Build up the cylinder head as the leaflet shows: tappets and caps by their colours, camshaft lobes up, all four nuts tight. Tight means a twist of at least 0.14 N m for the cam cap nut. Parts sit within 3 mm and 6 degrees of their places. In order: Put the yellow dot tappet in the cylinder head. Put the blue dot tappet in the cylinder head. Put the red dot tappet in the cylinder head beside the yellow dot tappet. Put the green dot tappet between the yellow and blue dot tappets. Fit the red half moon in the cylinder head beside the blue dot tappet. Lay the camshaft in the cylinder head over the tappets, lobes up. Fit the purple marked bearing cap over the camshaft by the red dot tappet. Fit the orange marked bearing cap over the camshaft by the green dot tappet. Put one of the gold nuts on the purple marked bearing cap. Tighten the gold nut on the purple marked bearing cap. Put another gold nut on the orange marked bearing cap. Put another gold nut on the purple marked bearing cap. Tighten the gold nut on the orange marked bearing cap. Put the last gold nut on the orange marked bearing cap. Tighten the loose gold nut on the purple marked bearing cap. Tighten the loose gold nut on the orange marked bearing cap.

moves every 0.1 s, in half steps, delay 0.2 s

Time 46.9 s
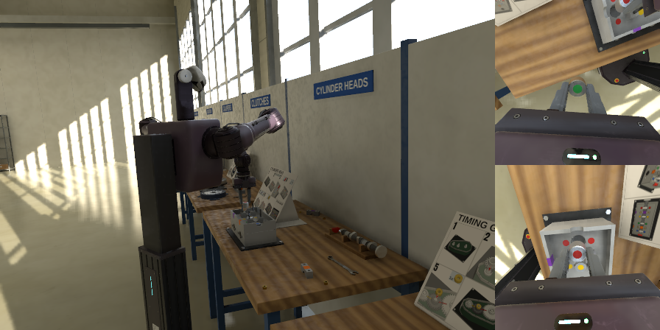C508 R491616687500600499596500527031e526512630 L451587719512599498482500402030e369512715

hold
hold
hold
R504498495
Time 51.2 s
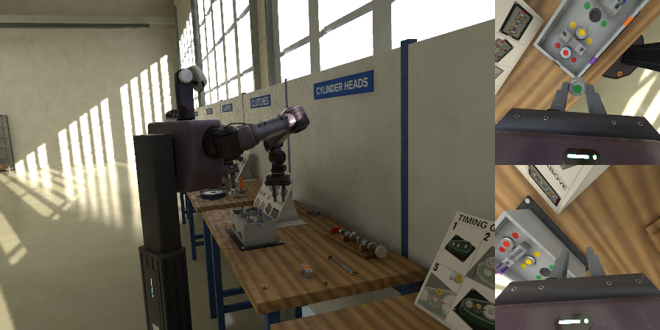C508 R534611670499600500593501464031e548512603 L476597687510599492435500424030e405503720

R560514473500536497500 L539516444500536500500
R563514472500536497500 L542518441498536499500e575500476
R567516470500536500500 L545524436500534497500
R571516468500536500500 L550530430501530498500
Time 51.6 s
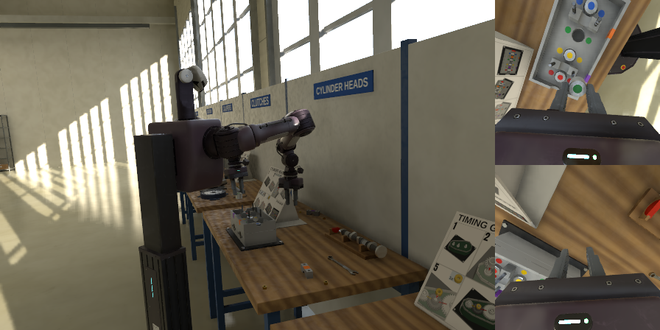C508 R551615664500600500577500436031e552516595 L486601674506599490415500447030e426503716

R577518468500536500500 L548538433500526500500
R585520464500536500500 L538542446500520500500
R588522463501534498500 L524540465498514499500
R589524464501530498500e502518501 L509534484500508497500
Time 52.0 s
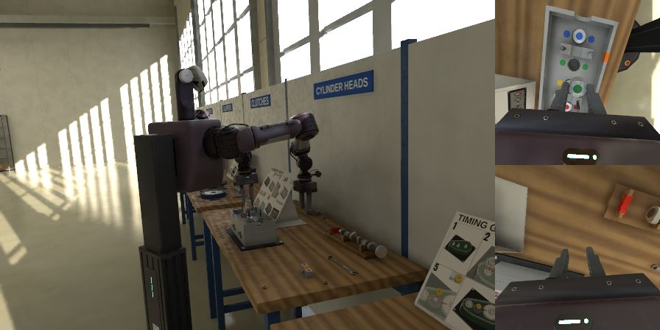C508 R568619658499600500556500417031e554520590 L497609659504599489406500467030e444508708

R582526467500524500500 L498522496501504498500
R572526471498518499500 L494508501500502500500
R555526476500514497500
R534524485501510498500
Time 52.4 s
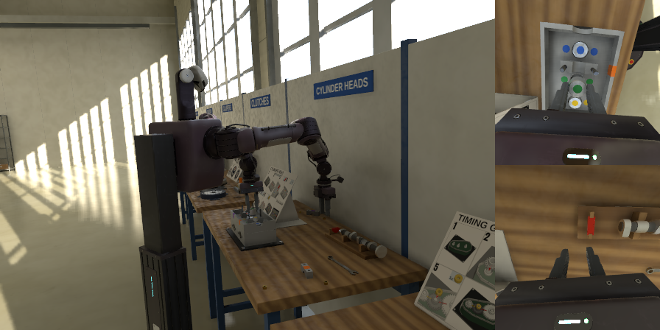C508 R588625650499600500537500407031e555525591 L500615656504599489404500473030e447511707

R514516491
R501506496
hold
hold
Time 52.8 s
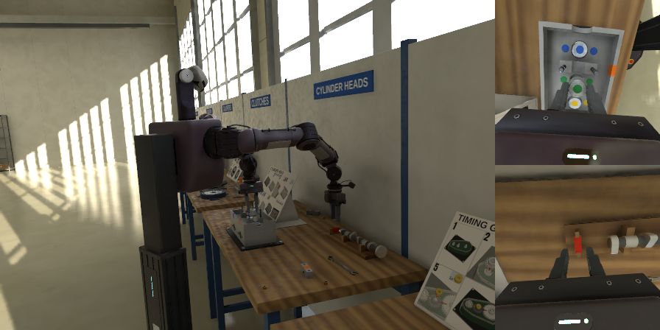C508 R595630647499600500532501405031e554528592 L500615656504599488404500473030e447511707

hold
R497498500
hold
L496500502
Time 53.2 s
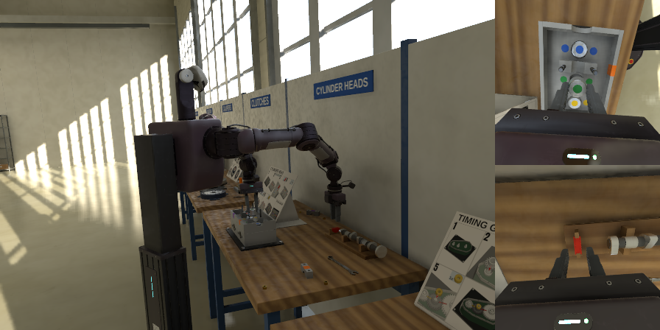C508 R595630647500600500532501405031e554528592 L500615656504599488404500473030e447511707

hold
hold
hold
L499516502e508508496
L499532502e511514496
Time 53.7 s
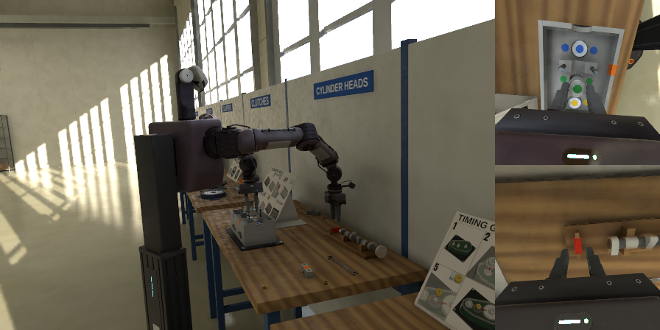C508 R595630648500600500532500405031e554528592 L500616656504599488404500473030e447511707

L499534502
L498530503
L496524502
L497520500
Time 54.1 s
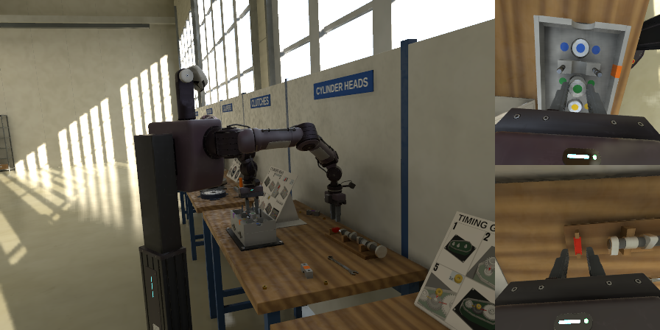C508 R595630648500600500532501405031e554528592 L500621657503599488404500472030e449514706

L496520499
L497518498
L498510499
hold
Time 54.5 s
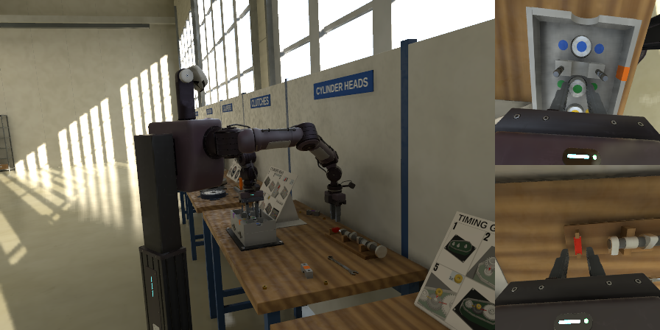C508 R595630648500600500532501405031e554528592 L500627657504599488404500472030e450518706

hold
hold
L497498500500500500513
hold
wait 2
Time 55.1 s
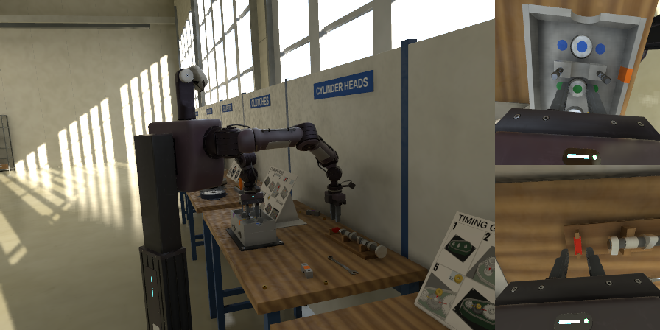C508 R595630648500600500532501405031e554528592 L500628657503599488404500472030e450519706

hold
hold
R494508498 L496488499
R492526497498502499500 L497470500
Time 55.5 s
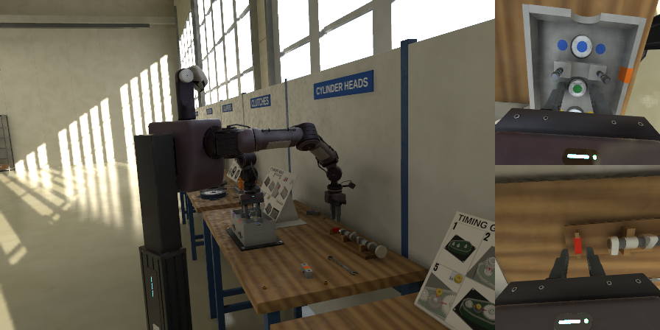C508 R595630648500600500532501405031e554528592 L500628657503599488404500473043e450519706

R492536497 L498454503501498498500
R494534498 L495446506503496500500
R494530498501502498500 L494442518503488502494e481460506
R497524498 L489442534505478504500
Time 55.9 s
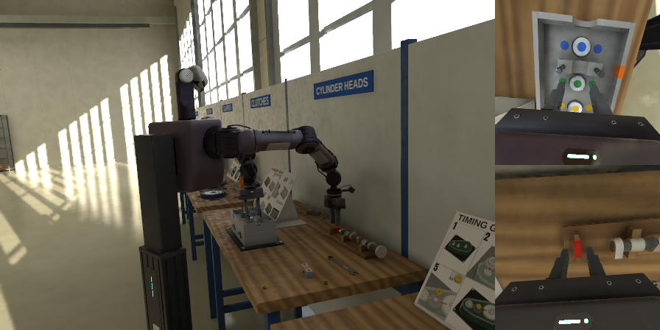C508 R594638647500600500531500405031e554532594 L500619658504599489404501471043e448513707

R497518498500500500477 L489446544508470503500
L488454549509466504500
R496500499 L487462550509468504500
L487464550508472503500
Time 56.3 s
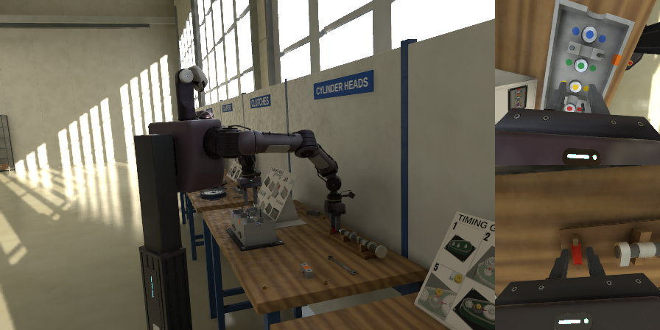C508 R594642647500600500530500405031e553535595 L498609665503600494411500455037e443507709

L489476544505478504500
L489496532503486502500
L493506520503494502500
L497504508502498501500
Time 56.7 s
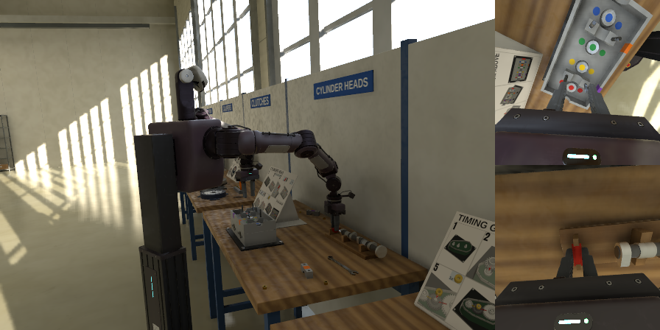C508 R594642647500600500530500405014e553535595 L496603675501600499421500438037e437504711

L497500500
hold
hold
hold
hold
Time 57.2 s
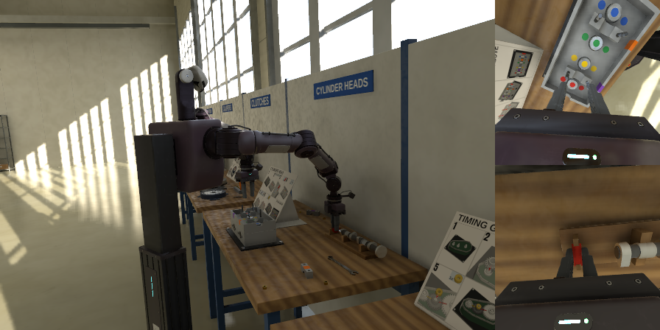C508 R594642647500600500530500405014e553535595 L496604677500600500422500437037e437504711

R493498502
R492496501
hold
hold
R493494500 L496498502500498500500
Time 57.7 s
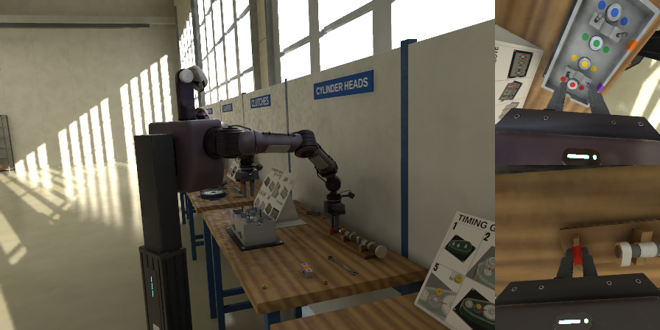C508 R594642647500600500530500405014e553535595 L496604677500600500422500437037e437504711

R493478500 L492490517500494500500
R492460501 L490478537500490500500
R483450500 L485468556500484500500e463482512
R468450496 L483462570500476500500
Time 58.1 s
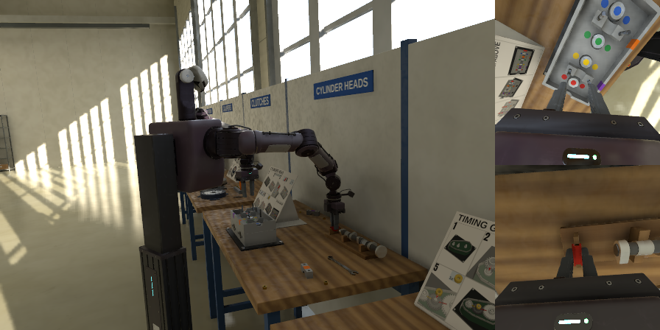C508 R593638647500600500530500405014e554532593 L495602681500600500425500434037e434503712

R444456491 L484462571500470500500
R421462486 L485464566500466500500
R408464483500502500500e506472455 L486468562501464498500
R403468483 L485470554500464500500
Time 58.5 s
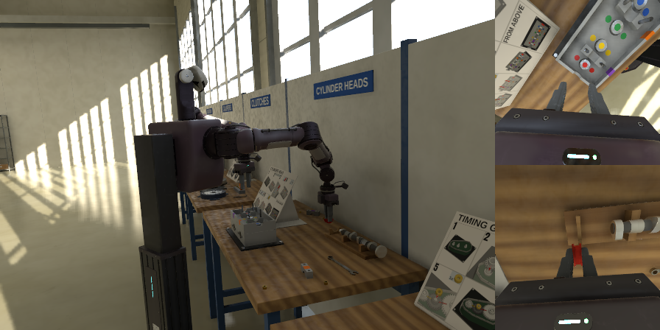C508 R584629646500600500530500405014e556527587 L492595695500600500439500421037e426500715

R399470485 L487472550500464500500e484484498
R398474483 L488474549502464501500e489476492
R398474483499502502500 L490474547502464501500e489482494
R398474483 L488474546500464500500
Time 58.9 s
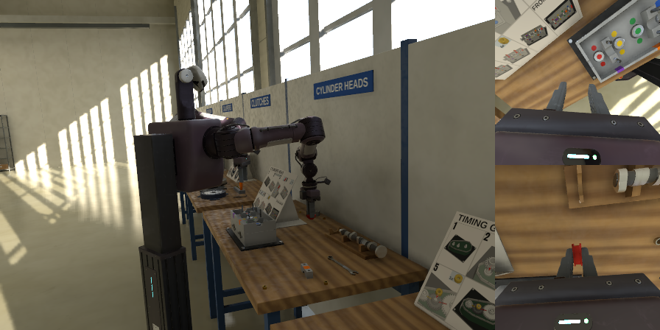C508 R560622642501600500529500404014e557521574 L490588708500600500466500406037e418496715

R398472486500502500500 L487472550500464500500e488492499
R399474485 L486470555500464500500e492480491
R399476485 L486466562501466498500e494480491
R398478483499502502500 L487462568503466500500
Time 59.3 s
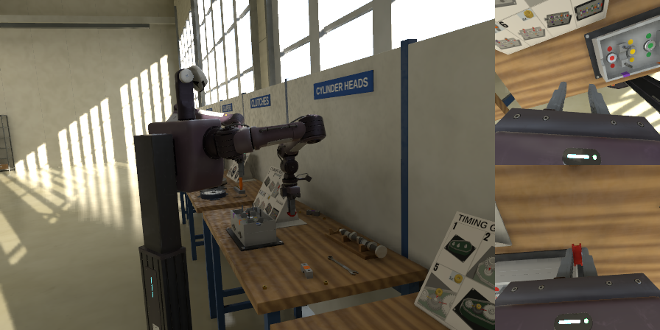C508 R541617639501600500528500404014e557520572 L488582718500600500490500400037e415495715

R398482483e496480539 L486462569502470501500
R399490485e493472550 L486466565500478500500
R412504487e492488551 L488474549500486500500e509488492
R430516487 L490482530500492500500e512484487
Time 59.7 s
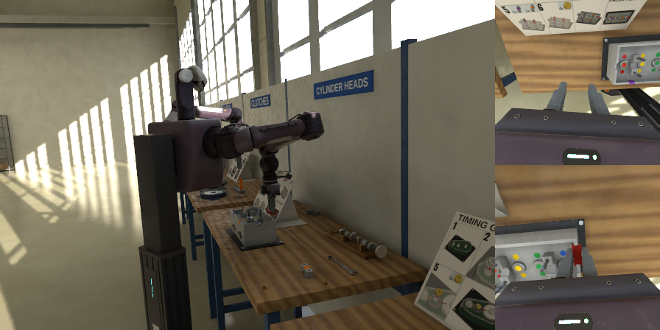C508 R519613635501600500527500404014e557517577 L485574733500600500514500401037e413491714

R457524490 L498488513e512488491
R482526494 L499496502
R497516498
hold
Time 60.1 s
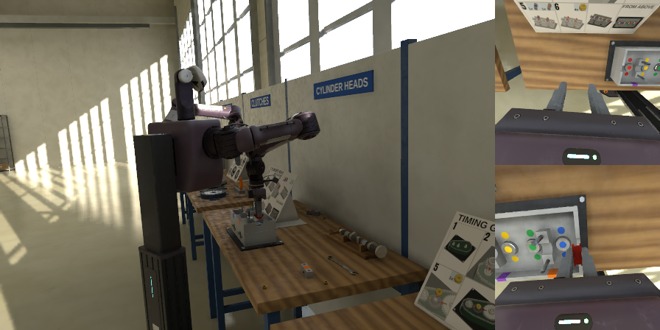C508 R506617633500600499527499404014e555518588 L483571739500600500519500402037e414488712

R498498499
hold
hold
hold
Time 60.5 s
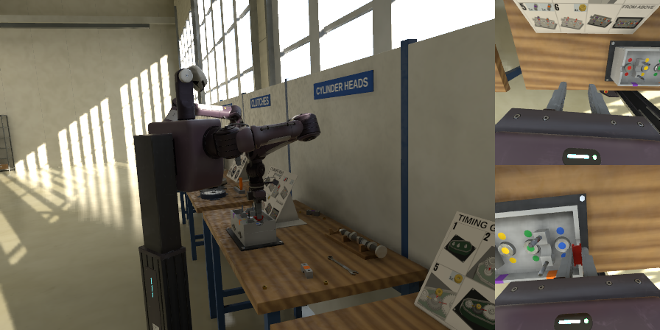C508 R506618632500600499527499404014e555519588 L483571739500600500519500402037e414488712

R501500498
L499498494
R501500498
R500500497
hold
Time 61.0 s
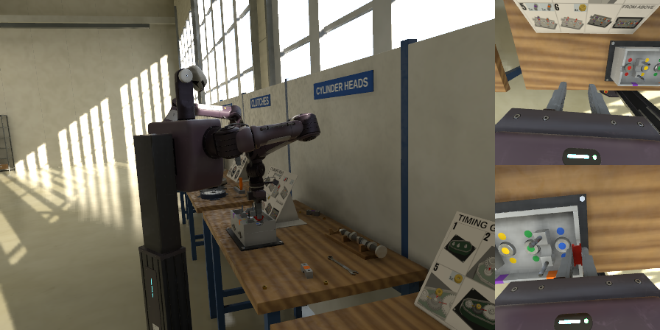C508 R506618633500600499527499404014e555519588 L483571739500600500519500402037e414488712

hold
R500500497
R500504497
R498506496502500501500
R498508496
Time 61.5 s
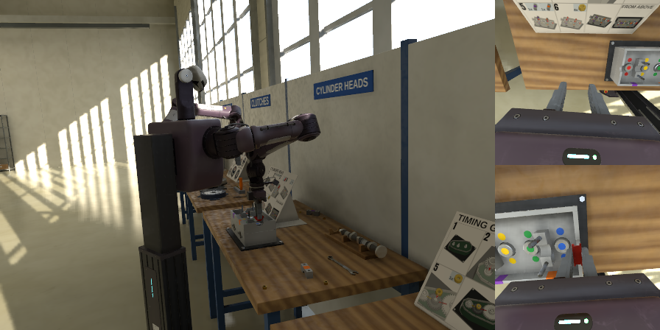C508 R506618632500600499527499404014e555519588 L483571739500600500519500402037e413488712

R499508494
R500508497
R498508499
R498510499
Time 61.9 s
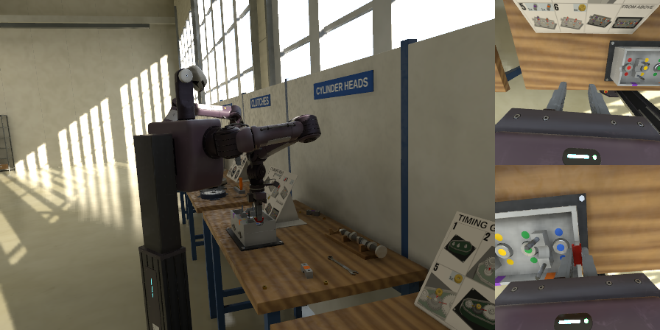C508 R506620632500600500527500404014e555520587 L483571739500600500519500402037e413488712

R498510499
R500508497
R500508497
R498508499
